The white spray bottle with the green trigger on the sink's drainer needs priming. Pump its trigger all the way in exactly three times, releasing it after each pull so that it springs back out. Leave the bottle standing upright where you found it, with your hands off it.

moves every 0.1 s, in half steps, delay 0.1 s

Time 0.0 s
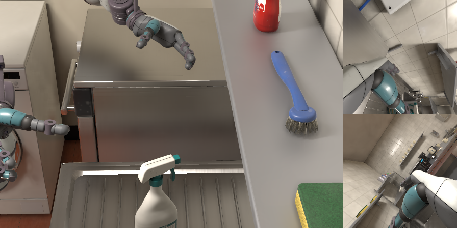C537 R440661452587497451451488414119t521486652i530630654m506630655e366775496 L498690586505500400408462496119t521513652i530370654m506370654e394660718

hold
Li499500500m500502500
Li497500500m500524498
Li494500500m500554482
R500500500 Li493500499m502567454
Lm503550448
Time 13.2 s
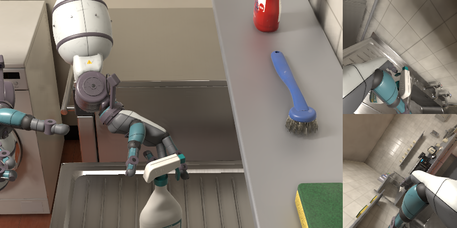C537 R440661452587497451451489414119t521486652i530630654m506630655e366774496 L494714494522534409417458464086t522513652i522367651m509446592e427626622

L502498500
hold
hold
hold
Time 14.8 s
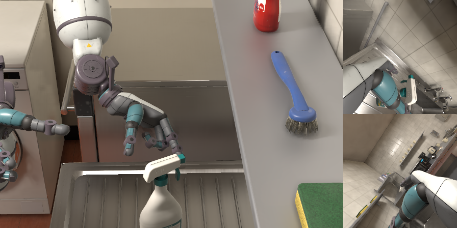C537 R440661452587497451451488414119t521486652i530630654m506630655e365775496 L492710509523534409417458464084t522514652i522372653m509446593e426622635

L461470583e473470587
L460470578e470470582
L462478567e472476570
L471476552e472474554
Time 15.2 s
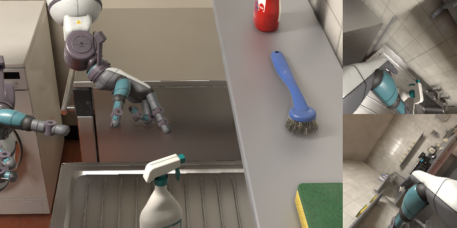C537 R440661452587497451451488414119t521486652i530630654m506630655e365775496 L483703526523534409417458464084t522514652i522372653m509446593e420616653

L483494528e487492526
L495496507
hold
hold
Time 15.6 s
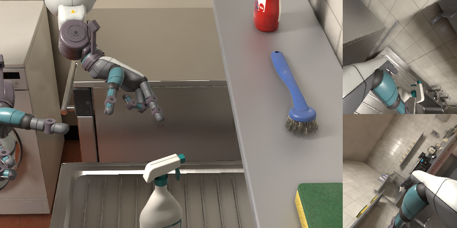C537 R440661453587497451451488414119t521486652i530630654m506630655e366775496 L480701532522534409417458464084t522514652i522372653m509446593e416613661

hold
hold
hold
hold
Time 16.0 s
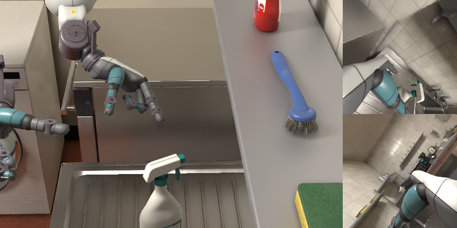C537 R440661453587497451451488414119t521486652i530630654m506630655e366775496 L480701532522534409417458464084t522514652i522372653m509446593e416613661

hold
hold
L500498500
hold
hold
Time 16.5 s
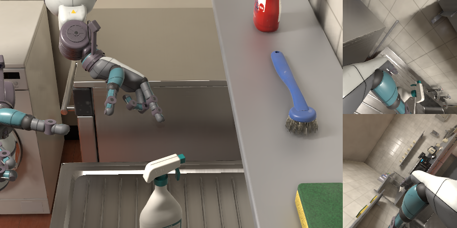C537 R440661452587497451451488414119t521486652i530630654m506630655e366775496 L480701532522534409417458464084t522514652i522372653m509446593e416613661

hold
hold
hold
hold
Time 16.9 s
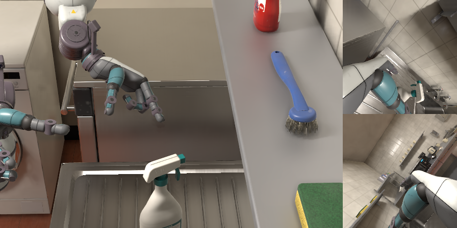C537 R440661452587497451451488414119t521486652i530630654m506630655e366775496 L480701531522534409417458464084t522514652i522372653m509446593e416613661

hold
hold
hold
hold
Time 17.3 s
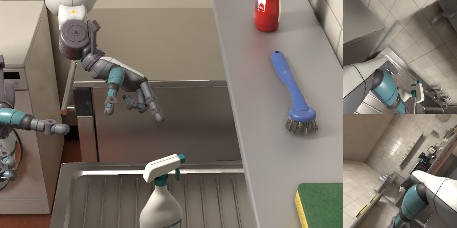C537 R440661452587497451451488414119t521486652i530630654m506630655e366775496 L480701532522534409417458464084t522514652i522372653m509446593e416613661

done
